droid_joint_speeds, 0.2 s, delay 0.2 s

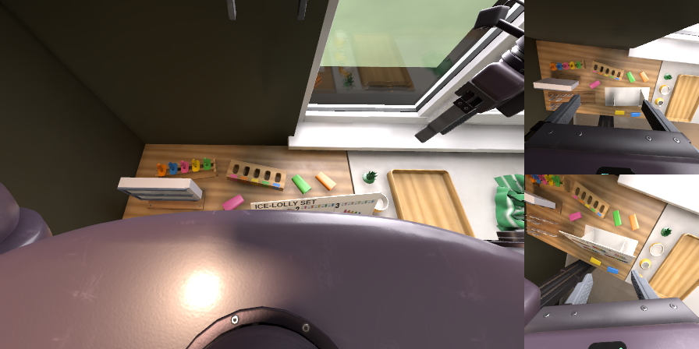R joints 7 131 2 122 -69 54 104, 336 -332 551, -12 23 -97, 42 -87 -26, 68. L joints 146 -10 -133 64 -77 71 149, 512 -11 661, 0 0 -100, 0 -100 0, 110. Torso joints 921. Base. Head 0 66. Camera 115 -4 849, 40 0 -92, 0 -100 0

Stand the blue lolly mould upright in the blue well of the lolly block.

[0.29, -0.39, -0.81, 0.32, 0.16, -0.54, -0.64, 0.38, 0.02, -0.02, -0.03, -0.02, 0.00, 0.04, -0.02, 0.00, -0.009, 0.000, 0.000, 0.00, 0.00, 0.00]
